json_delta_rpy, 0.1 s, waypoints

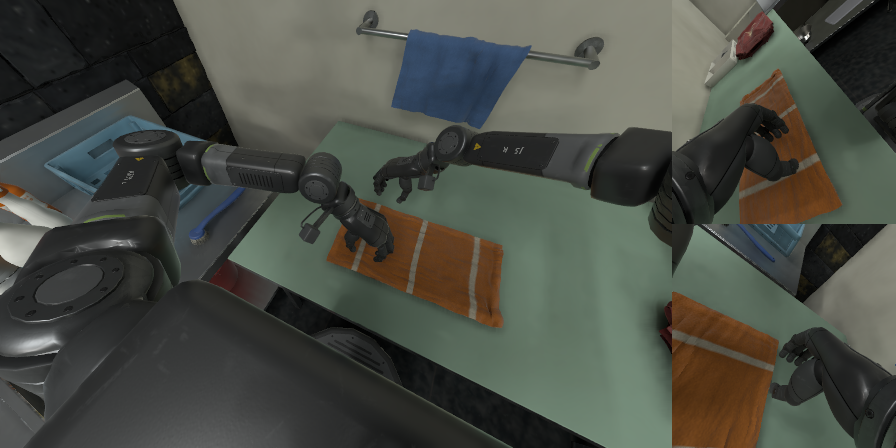R 515 85 94, 0 0 -100, 15 99 0, 44, tips 15 17 124, 21 76 125, 4 77 125, -13 77 122, -28 79 109. L 319 81 94, 0 0 -100, -9 100 0, 44, tips 15 -17 124, 21 -77 125, 4 -77 125, -13 -77 121, -28 -79 109. Base. Head 26 54. Camera 76 33 577, 49 25 -83, 43 -90 -2

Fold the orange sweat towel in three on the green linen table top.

{"right": {"position": {"x": -3.0, "y": 45.5, "z": -7.6}, "rotation": {"roll": 1.1, "pitch": -0.3, "yaw": -1.6}, "grip": 0.47, "thumb": {"thumb_x": 0.0, "thumb_y": -0.8, "thumb_z": 0.0}, "index": {"index_x": 0.0, "index_y": -0.1, "index_z": 0.0}, "middle": {"middle_x": 0.0, "middle_y": 0.1, "middle_z": 0.0}, "ring": {"ring_x": 0.1, "ring_y": -0.7, "ring_z": 0.0}, "little": {"little_x": -0.2, "little_y": -0.9, "little_z": 0.0}}, "left": {"position": {"x": 0.4, "y": 47.8, "z": -17.5}, "rotation": {"roll": -1.0, "pitch": -0.2, "yaw": 1.5}, "grip": 0.47, "thumb": {"thumb_x": 0.0, "thumb_y": 1.0, "thumb_z": 0.0}, "index": {"index_x": -0.1, "index_y": 1.7, "index_z": 0.0}, "middle": {"middle_x": 0.0, "middle_y": 0.8, "middle_z": -0.1}, "ring": {"ring_x": 0.0, "ring_y": -1.0, "ring_z": 0.0}, "little": {"little_x": 0.1, "little_y": -0.2, "little_z": 0.0}}, "base": {"forward": 0.3, "left": 0.0, "turn_left": 0.0}, "head": {"pan": -0.2, "tilt": 0.0}}
